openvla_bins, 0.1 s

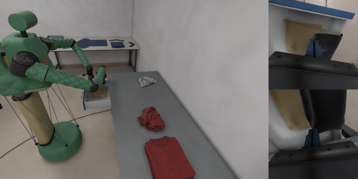R -420 -101 1867, -6 81 58, -16 -58 80, 3. L -580 -91 1838, -6 81 58, -16 -58 80, 4. Base. Camera 1814, 5 -81 -58

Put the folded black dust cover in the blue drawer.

128 128 128 128 128 128 11 128 128 128 128 128 128 0 128 128 128
